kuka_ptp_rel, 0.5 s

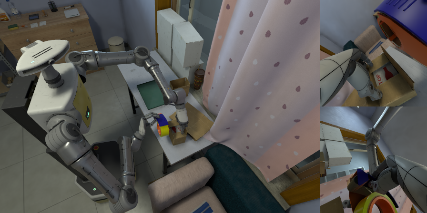R joints 33 46 -84 127 85 62 -108, 513 -32 970, 97 22 5, -17 59 79, 0, tips 17 43 133, 24 57 136, 7 56 134, -11 54 130. L joints 80 28 -91 82 101 -34 -22, 659 -69 864, 0 0 -100, -11 99 0, 55, tips 11 -3 134, 16 -100 136, 7 -47 80, -11 -43 71. Torso joints 747. Base. Camera 414 -650 1881, 11 60 -79, 98 -19 0

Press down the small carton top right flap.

R: PTP_REL {A1 0.40, A2 -0.33, A3 0.37, A4 -0.73, A5 0.39, A6 -0.24, A7 0.42}
R: SET_thumb({thumb_x 0.0, thumb_y 0.0, thumb_z 1.0})
R: SET_index({index_x -1.1, index_y -0.6, index_z -0.9})
L: GRIP(54.2)
